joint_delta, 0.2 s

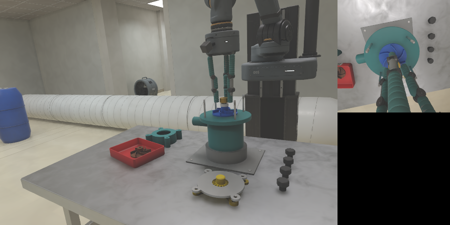R joints -20 38 23 113 -13 52 116, 521 -47 968, 0 0 -100, -54 84 0, 35. Torso joints 777. Camera 1204 191 1104, -81 -54 -23, -54 84 -9

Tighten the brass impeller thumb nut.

R540443490517501491221500
